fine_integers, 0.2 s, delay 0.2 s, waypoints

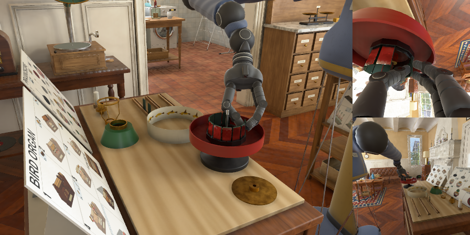R 642 88 134, 27 63 -73, -91 40 2, 2, tips 0 -12 176, 15 12 178, -15 11 178. Camera 1069 731 493, -30 -86 -42, -94 33 0
64161,8829,13426,-13354,20650,5514,157,0,-1222,17638,1517,1223,17807,-1517,1147,17835

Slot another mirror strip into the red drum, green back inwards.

64211,8849,13438,-13467,20567,5507,1626,0,-1987,17587,1517,1859,17772,-1517,1869,17801
